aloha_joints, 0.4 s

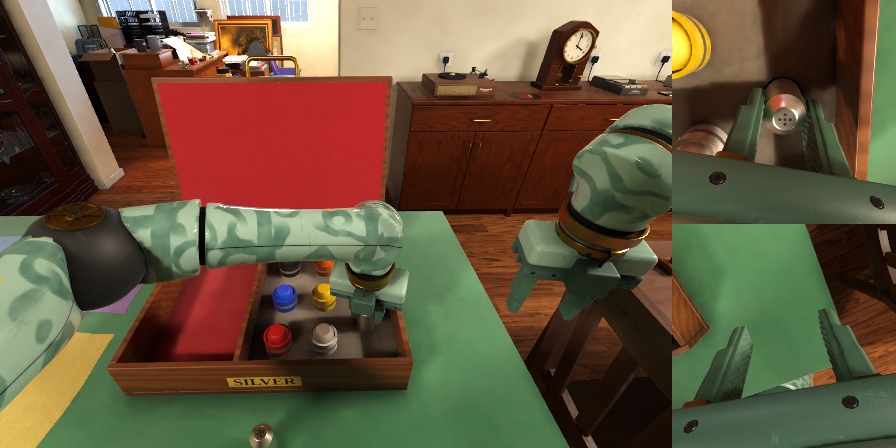R joints 125 58 -106 119 -116 103 -143, 470 -263 186, 11 -2 -99, -18 -98 0, 54. L joints 101 1 -101 75 106 -87 86, 559 -54 60, 20 -4 -98, -28 -96 -2, 30. Torso joints 237. Base. Head 0 35. Camera 199 0 507, 81 0 -58, 0 -100 0
[1.764, 0.018, -1.771, 1.308, 1.849, -1.518, 1.496, 0.27, 2.183, 1.012, -1.846, 2.078, -2.027, 1.801, -2.488, 0.49, 0.237, 0.000, 0.000, 0.000, 0.000, 0.619]

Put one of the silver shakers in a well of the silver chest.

[1.755, 0.015, -1.773, 1.303, 1.842, -1.512, 1.494, 0.20, 2.183, 1.012, -1.846, 2.078, -2.027, 1.801, -2.488, 0.49, 0.237, 0.000, 0.000, 0.000, 0.000, 0.619]
